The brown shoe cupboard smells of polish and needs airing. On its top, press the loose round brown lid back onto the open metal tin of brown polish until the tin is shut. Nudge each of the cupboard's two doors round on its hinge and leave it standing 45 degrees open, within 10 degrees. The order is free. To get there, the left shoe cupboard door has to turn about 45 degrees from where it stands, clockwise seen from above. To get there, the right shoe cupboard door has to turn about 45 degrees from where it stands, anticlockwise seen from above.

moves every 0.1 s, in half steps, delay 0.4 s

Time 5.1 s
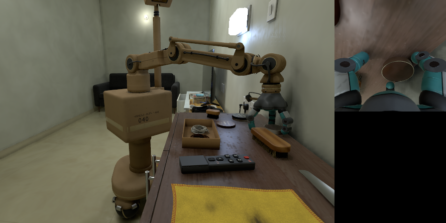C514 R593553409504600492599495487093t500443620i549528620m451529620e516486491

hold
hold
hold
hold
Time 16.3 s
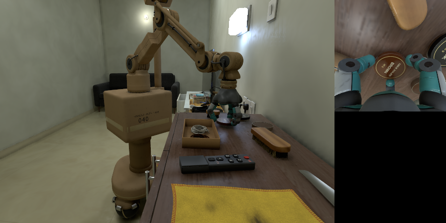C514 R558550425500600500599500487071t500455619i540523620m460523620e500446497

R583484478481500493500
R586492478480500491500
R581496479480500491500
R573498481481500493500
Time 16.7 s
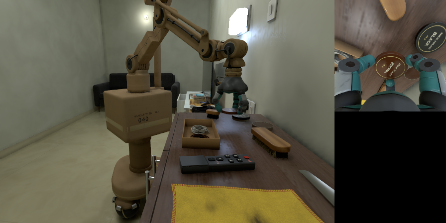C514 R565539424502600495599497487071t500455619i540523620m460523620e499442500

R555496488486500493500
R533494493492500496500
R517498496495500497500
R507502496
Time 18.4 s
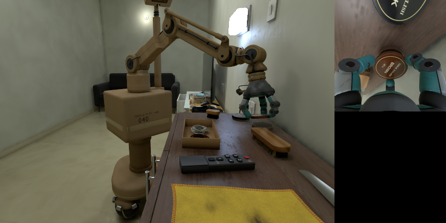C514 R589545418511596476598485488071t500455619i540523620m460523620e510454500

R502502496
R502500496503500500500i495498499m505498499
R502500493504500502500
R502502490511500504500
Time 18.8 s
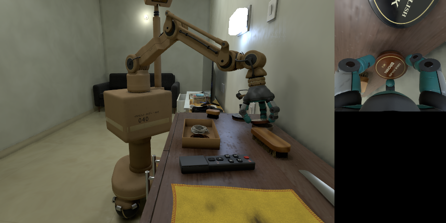C514 R589548417511596476598486488071t500455619i540523620m460523620e511456499

R504504492519500507500
R504508492522500508500
R504508492522500508500
R501506494519500507500
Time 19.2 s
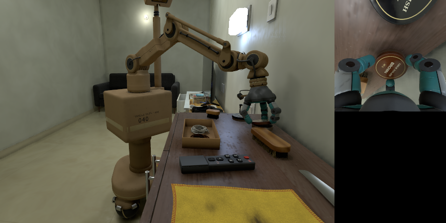C514 R590549416510597479598487488071t500455619i540523620m461523620e512459498

R499506496516500507500
R500508500
R500510500i494498499m505498499
R500510500i494498499m505498499
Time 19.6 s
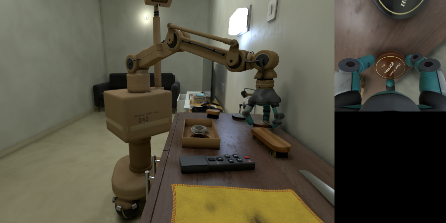C514 R590550415504600494599495486071t500455619i540523620m461523620e514471494

R500514500i494498499m505498499
Ri495498499m505498499
R500510500i495498499m505498499
Ri495498499m505498499
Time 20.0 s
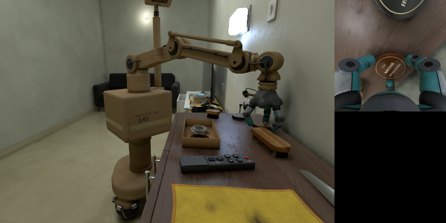C514 R590552414502600500599498486071t500455619i540523619m460523620e515480491

Ri495498499m505498499
R500510500t500504499i493498499m506497499
R500512500t500508498i489495497m511495497
R500514500t500509498i487494497m513494497
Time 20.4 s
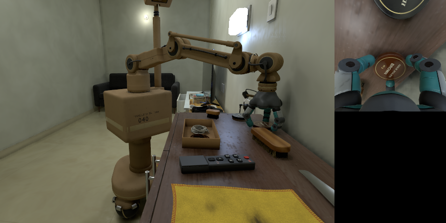C514 R590552414502600500599498486071t500454619i540523619m460523619e515480491

R499516498i487494497
R499516498i487494497m512494497
R500512500t500509498
R502506499
R500496500
R500486500
R500478500
R500476500
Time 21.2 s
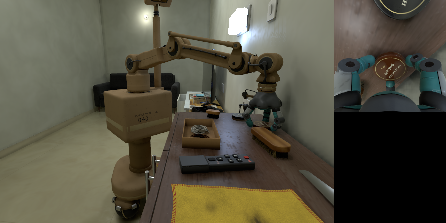C514 R590553414502600500599498486070t500455619i539523618m461523618e515480491

R500484500
hold
Rt500509498i489494497m512493497
Rt500497502i505503503m496502503
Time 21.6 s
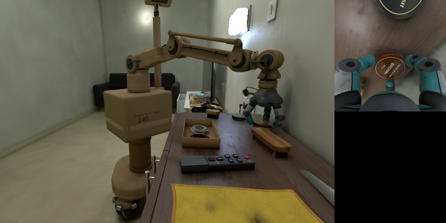C514 R590549414502600500599498486069t500455619i539523619m461523619e515479492

hold
Rt500497502i504502503m496502503
R503496503501500502500t500499501i501501501m498501501
R505494506501500504500t500503499i496498499m504498499
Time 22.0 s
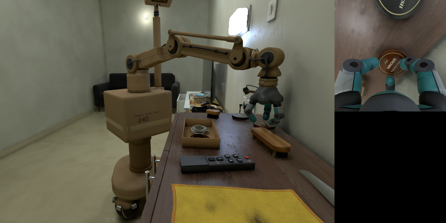C514 R590548414502600500599498486046t500464617i528516616m472516616e515478492

Rt500501500i499500500m501500500
R501498502t500504500i497498500m503498500
Ri497498501m503498501
Rt500504500
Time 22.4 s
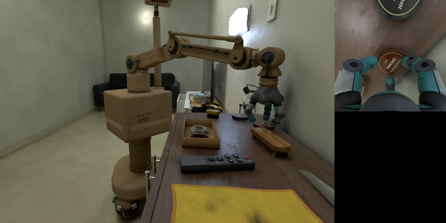C514 R591548415501600500599499486057t500460619i533519619m467519619e515479492

Rt500504500i496498500m504498500
Rt500501500i498499499m501499499
Rt500504499i494496497m506496497
Rt500501500i499499500m501499500
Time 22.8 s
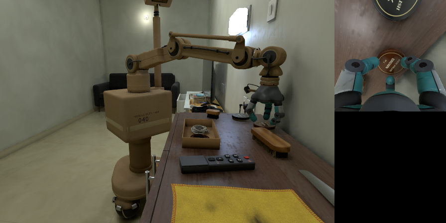C514 R591548415500600500599500486050t500464619i530517620m469518620e516480492

Ri499500500m501500500
Rt500504498i496498498m504498498
Rt500500501i501501501m499500501
R500500500t500501500i499499500m501499500
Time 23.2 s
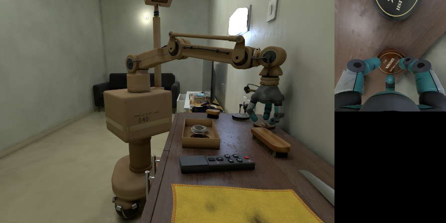C514 R591548415500600500599500486042t500467619i526515618m473516618e515480492

R500506500t500503499i495497498m505497498
R500512500t500500501i502501501m499501501
R500514500
R498516501t500498501
R500518500
R500520500t500497501m498501501
R500522500
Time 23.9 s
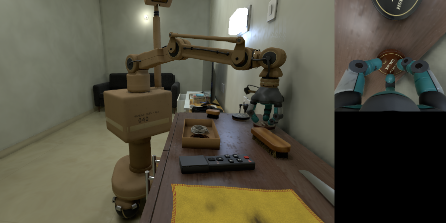C514 R591549415500600500599500486035t500470618i523513618m476514618e516481492

Rt500496502i502501501m498501501
Ri503502502m497502502
hold
Rt500495503
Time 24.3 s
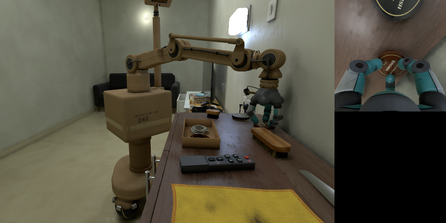C514 R591550415500600500599500486038t500471618i526515619m474515619e516482492

R503524500
R502526499t500494503m496502502
Ri504502503m496502503
R502524499t500493504m495503503
R502510499i505503503
R502498499t500490504i507504503m493504503
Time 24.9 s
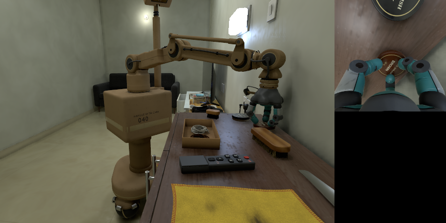C514 R591550415500600500599500486038t500471618i526515618m474515619e516482492

R503492500t500487503i510506502m491505502
R501488502t500492502i505503502m495503502
Rt500495499i502501499m498501499
Rt500499498i501501498m498501498
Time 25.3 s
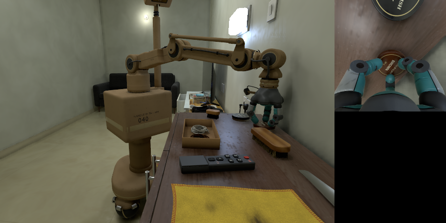C514 R591549415500600500599501486040t500470620i526515620m473515620e516482492

Rt500497498i504502498m496502498
Rt500494498i507504499m493504499
Rt500491499i510506500m490505500
Rt500489500i511506500m489506500
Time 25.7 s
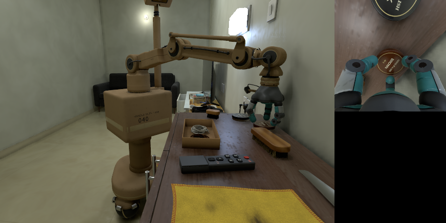C514 R592548415500600500599500486056t500460622i533519621m467519621e516481492

Rt500490500i509505500m490506500
Rm493504500
Ri504502500
Rt500499500
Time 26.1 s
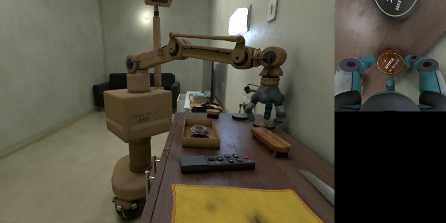C514 R592548415500600500599500486070t500454620i539523620m461522620e516481492

hold
hold
hold
R500516500
R500532500500502500500
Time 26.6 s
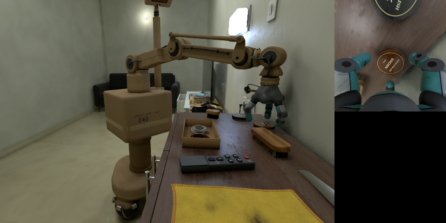C514 R592548415500600500599500486088t500446620i547527620m453527620e516481492

R500532500
R498520501500502500500
hold
hold
Rt500502500i499499500m501499500
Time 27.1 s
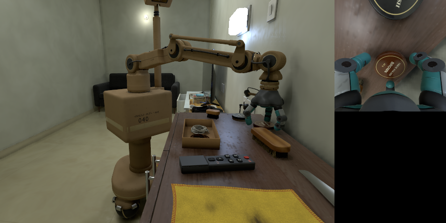C514 R592552415500600500599500485088t500446620i547527620m453527620e516483492

Rt500505500i496497500m504498500
Rt500509500i493496500m507496500
R500500500t500502500i496498500m504498500
Rt500503499i495497499m505497499
Rt500502500i499499500m501499500
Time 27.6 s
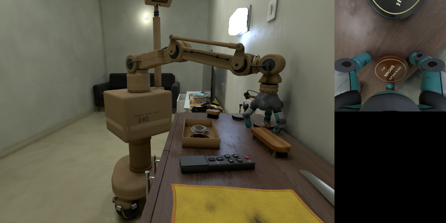C514 R592554415500600500599500485087t500446620i547527620m453527620e516484492

Rt500505500i496498500m504498500
Rt500503500i499500500m501500500
Ri496498499m504498499
Rt500503499i494497499m506497499
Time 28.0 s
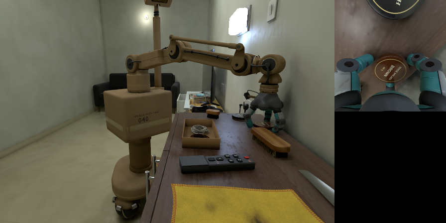C514 R592554415500600500599500485076t500451619i542524620m458524620e516484492

hold
Rt500504499i493496499m507496499
hold
Rm506497499
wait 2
R500496500
R500494500
R498492501
R498488501
R500482500
R500482500
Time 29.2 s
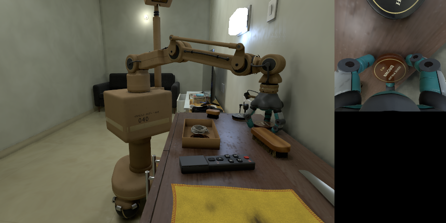C514 R592554415500600500599500485072t500453619i540523620m460523620e516484492

R500488500
hold
hold
R498510501
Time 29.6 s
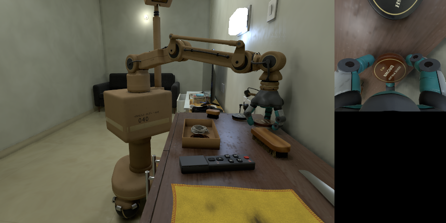C514 R592551415500600500599500485072t500453619i540523620m460523620e516483492

R498520501
R500520500
R500512500t500503499i496498499m504497499
Rt500501500i498499500m502499500
